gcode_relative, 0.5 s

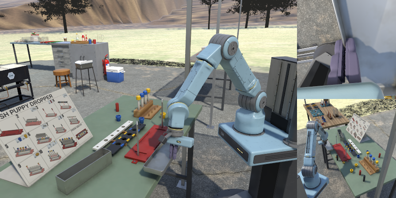R 560 229 59, 15 20 -97, 81 -58 1, 2. Camera 798 1012 596, -17 -93 -33, -98 19 -2

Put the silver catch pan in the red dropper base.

G91 G1 X-16.9 Y-111.2 Z-1.5 A0.0 B0.0 C0.0 S0.1
